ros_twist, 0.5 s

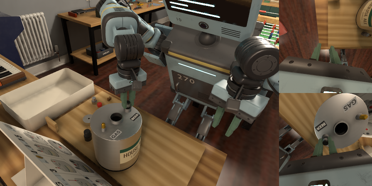R 513 -117 1026, -1 0 -100, 92 -39 0, 18. L 476 184 1076, 0 0 -100, -27 -96 0, 30. Base. Camera 889 169 1432, -67 -43 -61, -57 82 5

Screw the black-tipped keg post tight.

right_twist: {linear: {x: 0.000, y: 0.000, z: 0.000}, angular: {x: 0.00, y: 0.00, z: -0.01}}
right_gripper: {position: 0.029}
left_twist: {linear: {x: 0.000, y: 0.000, z: 0.000}, angular: {x: 0.00, y: 0.00, z: 0.00}}
left_gripper: {position: 0.030}
cmd_vel: {linear: {x: 0.000, y: 0.000}, angular: {z: 0.000}}
